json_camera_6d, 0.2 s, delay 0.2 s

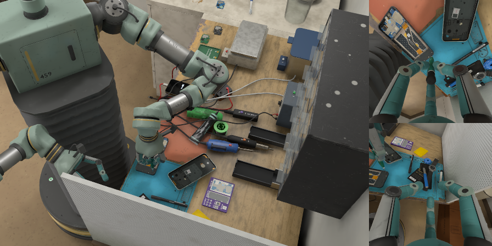R -265 192 1228, 77 61 20, -51 77 -37, 36, tips 0 -26 146, 23 13 147, -22 12 146. L -112 123 1332, -2 57 82, 89 39 -25, 6, tips 0 14 146, 10 -5 147, -8 -3 146. Base. Camera 1259, 1 -58 -82
{"right": {"position": [-0.265, 0.192, 1.228], "rotation": [0.381, -0.184, -0.906, -0.512, 0.774, -0.373], "gripper": 0.036, "thumb": [0.000, -0.026, 0.146], "index": [0.023, 0.013, 0.147], "middle": [-0.022, 0.012, 0.146]}, "left": {"position": [-0.112, 0.123, 1.332], "rotation": [0.461, -0.723, 0.514, 0.887, 0.387, -0.252], "gripper": 0.006, "thumb": [0.000, 0.014, 0.146], "index": [0.010, -0.005, 0.147], "middle": [-0.008, -0.003, 0.146]}, "base": [0.000, 0.000, 0.000]}

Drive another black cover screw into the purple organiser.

{"right": {"position": [-0.265, 0.192, 1.228], "rotation": [0.382, -0.184, -0.906, -0.512, 0.774, -0.373], "gripper": 0.036, "thumb": [0.000, -0.025, 0.146], "index": [0.022, 0.013, 0.146], "middle": [-0.022, 0.012, 0.146]}, "left": {"position": [-0.108, 0.123, 1.333], "rotation": [0.999, -0.030, 0.040, 0.048, 0.816, -0.576], "gripper": 0.034, "thumb": [0.000, -0.019, 0.122], "index": [-0.021, 0.018, 0.117], "middle": [0.021, 0.020, 0.117]}, "base": [0.000, 0.000, 0.000]}
